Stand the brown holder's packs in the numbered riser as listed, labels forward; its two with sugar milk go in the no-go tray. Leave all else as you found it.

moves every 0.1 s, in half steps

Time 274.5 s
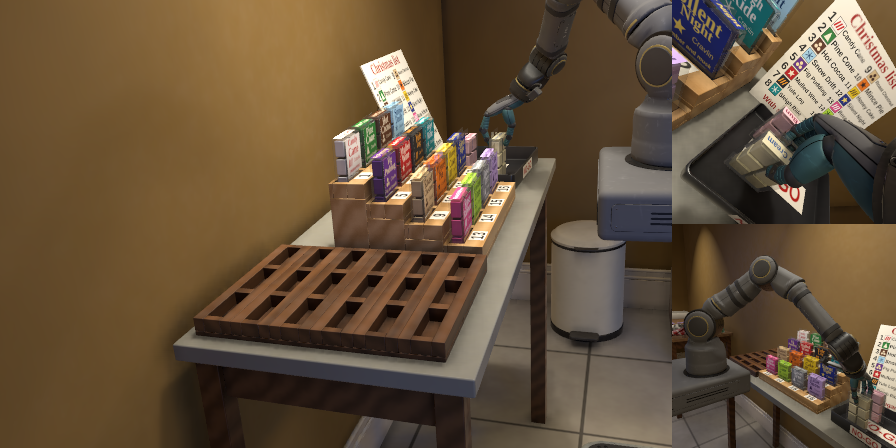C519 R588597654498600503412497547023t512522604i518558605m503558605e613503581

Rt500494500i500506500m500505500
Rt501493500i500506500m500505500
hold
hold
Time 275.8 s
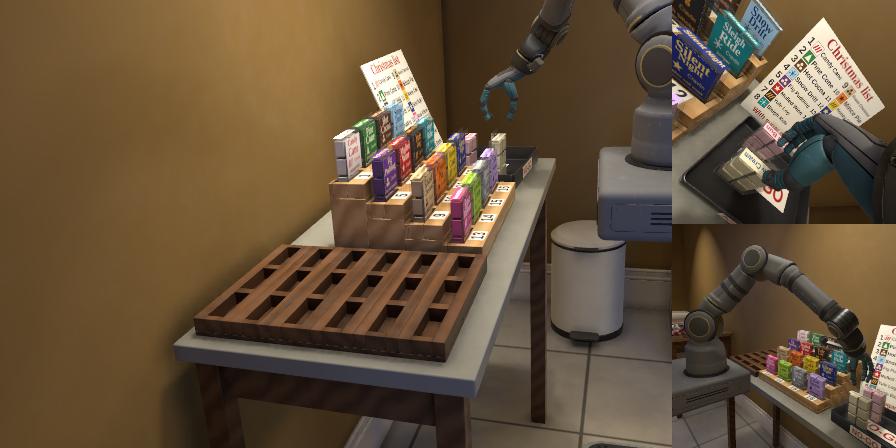C519 R588580652498600503412497547036t513515605i518564606m503564606e614496574

R522428440
R525448430
R523468436
R518482449
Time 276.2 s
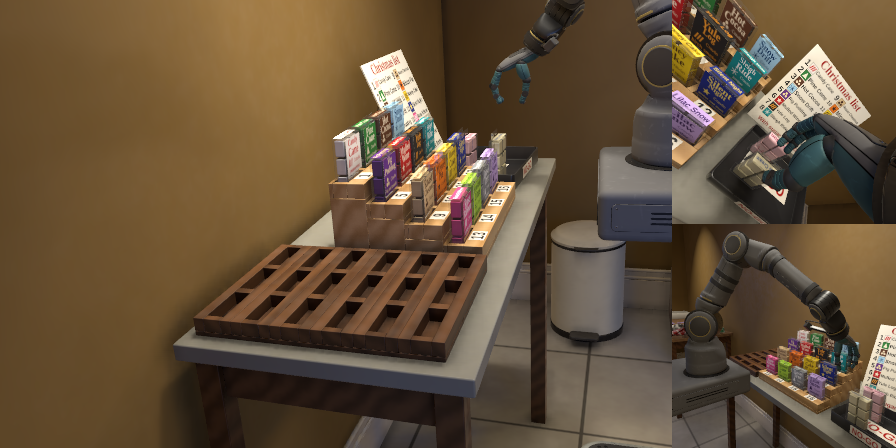C519 R593571640498600503412497547036t513515605i518564606m503564606e620486562

R512492472
hold
hold
hold
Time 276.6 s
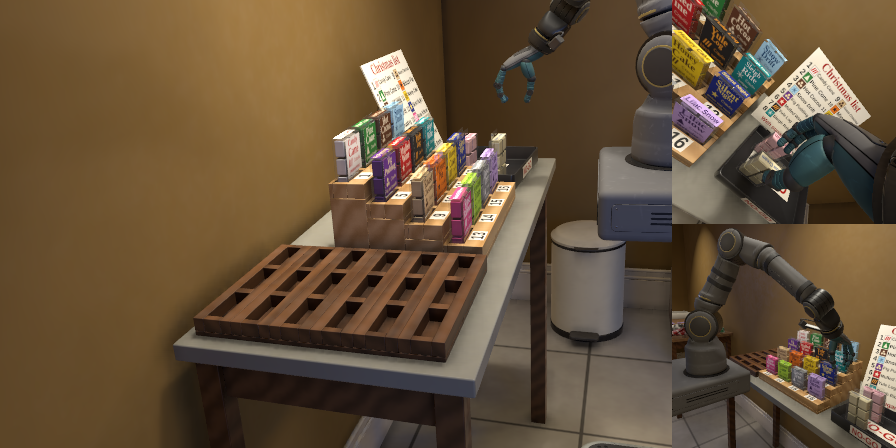C519 R594570638498600503412497547036t513515605i518564606m503564606e621485559

hold
hold
hold
hold
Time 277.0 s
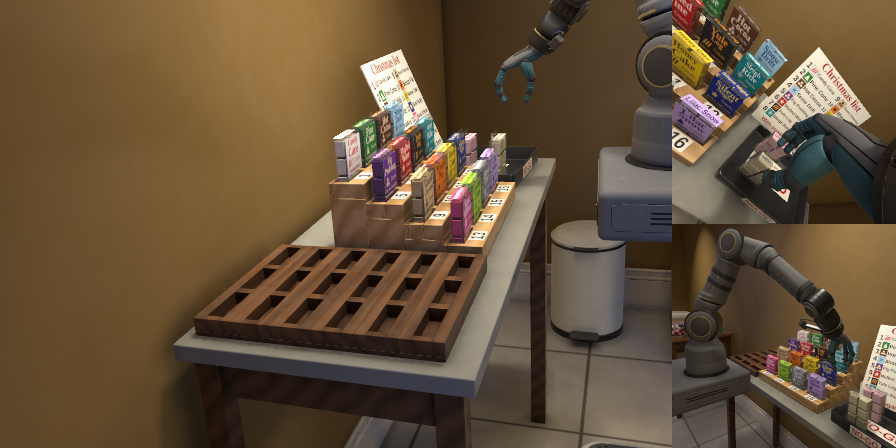C519 R594570638498600503412497547036t513515605i518564606m503564606e621485559

hold
hold
hold
hold
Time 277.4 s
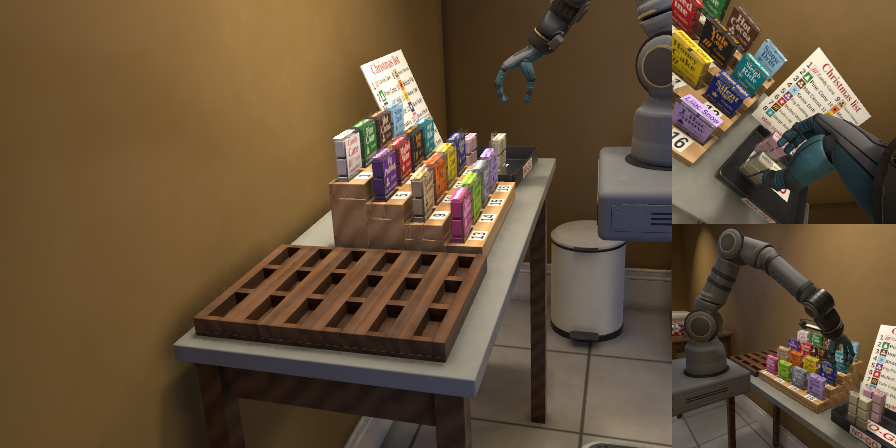C519 R594570638498600503412497547036t513515605i518564606m503564606e621485559

done
